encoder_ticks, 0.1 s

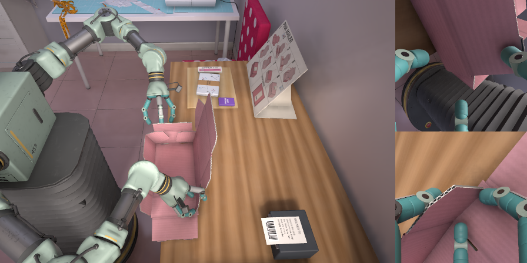R joints 83 41 -89 110 -157 89 47, 603 -173 817, 60 3 -80, -80 -1 -60, 49, tips 0 -33 147, 27 16 147, -28 16 147. L joints 110 52 -116 107 -61 52 -60, 482 136 892, 5 -68 -73, 16 -72 68, 87, tips 0 57 145, 42 -24 146, -42 -24 146. Torso joints 227. Base. Camera 581 -545 1586, 5 66 -75, 100 -6 1
2993,2509,1037,3302,258,3065,2585,49,0,-33,147,27,16,147,-28,16,147,3300,2642,728,3266,1350,2643,1366,87,0,57,145,42,-24,146,-42,-24,146,227,0,0,2048

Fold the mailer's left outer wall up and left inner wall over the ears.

2989,2515,996,3336,191,3048,2648,67,0,-35,147,30,33,148,-34,30,149,3299,2654,721,3288,1348,2614,1411,90,0,59,145,43,-24,146,-43,-25,146,226,0,0,2048
